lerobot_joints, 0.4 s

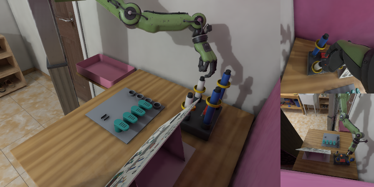R joints 40 40 45 -75 65, 530 -620 238, 3 6 -100, 3 -100 -6, 33, tips 15 23 125, 24 71 126, 6 71 125, -10 40 66. Torso joints 894. Base. Camera -30 -1159 662, 31 73 -61, 92 -39 0
{"j1.pos": 39.6, "j2.pos": 39.7, "j3.pos": 45.1, "j4.pos": -75.2, "j5.pos": 65.4, "grip.pos": 34, "thumb_x.pos": 15.1, "thumb_y.pos": 23.0, "thumb_z.pos": 124.6, "index_x.pos": 23.7, "index_y.pos": 70.8, "index_z.pos": 125.5, "middle_x.pos": 6.1, "middle_y.pos": 71.4, "middle_z.pos": 125.2, "ring_x.pos": -9.9, "ring_y.pos": 40.3, "ring_z.pos": 65.7, "t1.pos": 893.8, "forward.pos": 0.0, "left.pos": 0.0, "turn_left.pos": 0.0}

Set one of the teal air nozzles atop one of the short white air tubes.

{"j1.pos": 33.7, "j2.pos": 45.7, "j3.pos": 53.3, "j4.pos": -70.0, "j5.pos": 67.6, "grip.pos": 52, "thumb_x.pos": 15.1, "thumb_y.pos": 14.1, "thumb_z.pos": 124.6, "index_x.pos": 23.7, "index_y.pos": 78.8, "index_z.pos": 125.5, "middle_x.pos": 6.1, "middle_y.pos": 79.6, "middle_z.pos": 125.2, "ring_x.pos": -9.8, "ring_y.pos": 40.4, "ring_z.pos": 65.5, "t1.pos": 893.8, "forward.pos": 0.0, "left.pos": 0.0, "turn_left.pos": 0.0}
